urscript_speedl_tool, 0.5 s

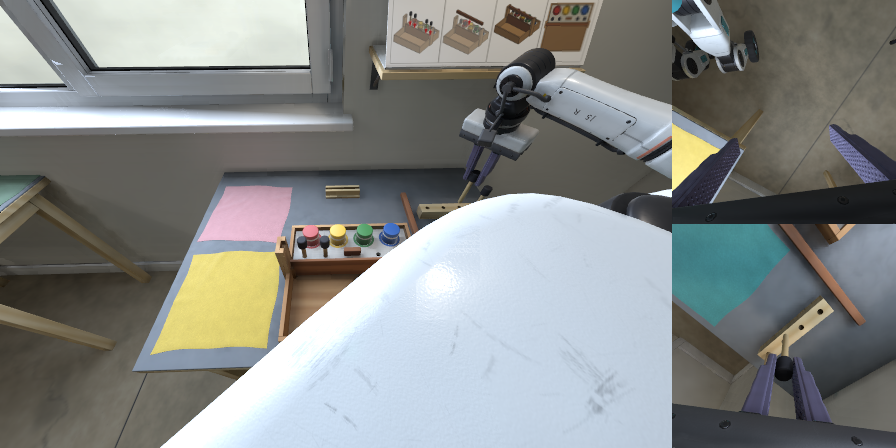R 369 378 478, 20 96 18, -64 -1 77, 23. L -457 291 -124, 0 100 0, -74 0 -67, 128. Base. Head -42 50. Camera 553, 0 77 64, 100 0 0

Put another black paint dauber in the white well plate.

speedl(in_tool([0.173, 0.034, -0.083, 0.04, 0.01, 0.13]), a=5) # right
rq_move(220) # right
speedl(in_tool([0.000, 0.000, 0.000, 0.00, 0.00, 0.00]), a=5) # left
rq_move(0) # left
set_base([0.000, 0.000, 0.000])
set_head([0.00, 0.00])
